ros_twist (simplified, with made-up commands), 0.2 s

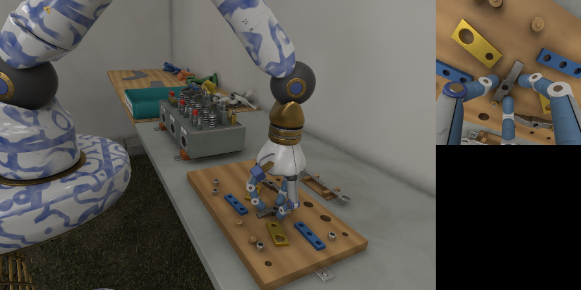R 478 -220 17, 1 0 -100, 6 100 0, 33, tips 0 -24 147, 21 12 147, -21 12 147. Base. Camera 163 -577 354, 41 82 -41, 90 -43 4

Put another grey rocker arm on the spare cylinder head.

twist: {linear: {x: 0.000, y: 0.000, z: 0.000}, angular: {x: 0.00, y: 0.00, z: 0.00}}
gripper: {position: 0.022}
thumb: {thumb_x: 0.000, thumb_y: 0.012, thumb_z: 0.000}
index: {index_x: -0.013, index_y: -0.008, index_z: 0.000}
middle: {middle_x: 0.010, middle_y: -0.005, middle_z: 0.000}
cmd_vel: {linear: {x: 0.000, y: 0.000}, angular: {z: 0.00}}
